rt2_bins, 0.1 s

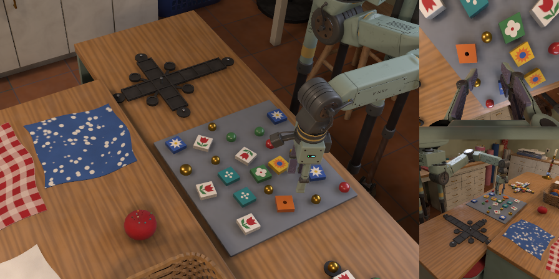R 665 229 56, 0 0 -100, -69 -72 0, 48. Camera 1446 625 1054, -52 -45 -73, -70 72 5

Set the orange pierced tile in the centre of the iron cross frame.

0 128 128 128 128 128 128 154
